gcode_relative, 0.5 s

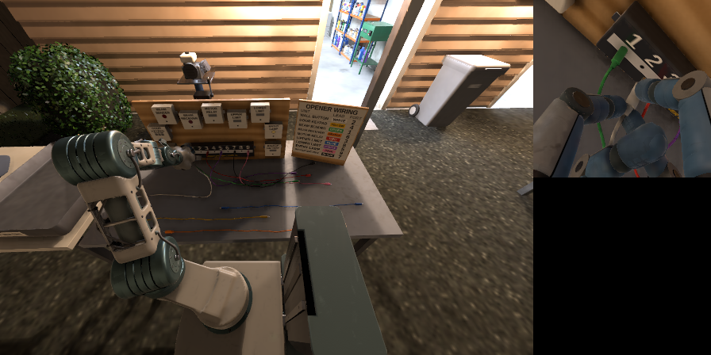R 310 -580 133, -1 -74 -67, -100 0 0, 1, tips 0 -7 156, 30 0 158, 0 12 156, 24 0 99. Base. Head -90 48. Camera -60 84 726, 0 -67 -74, -100 0 0

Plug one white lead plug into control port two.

G91 G1 X2.4 Y-22.9 Z-19.8 A-0.2 B-0.1 C0.7 S0.0
